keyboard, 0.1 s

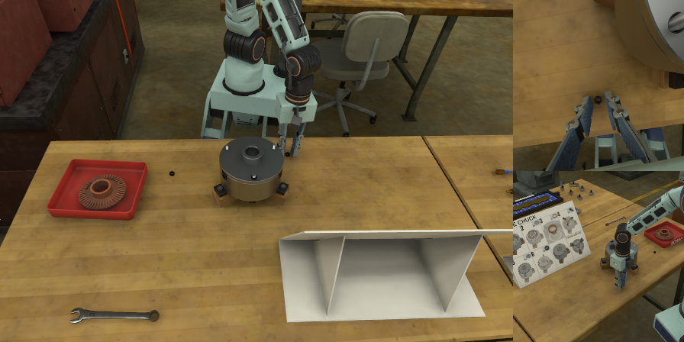R 131 691 742, 0 100 0, -98 -1 -18, 24. Base. Camera 1583, 4 73 69, 100 -6 0

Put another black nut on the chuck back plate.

> x24
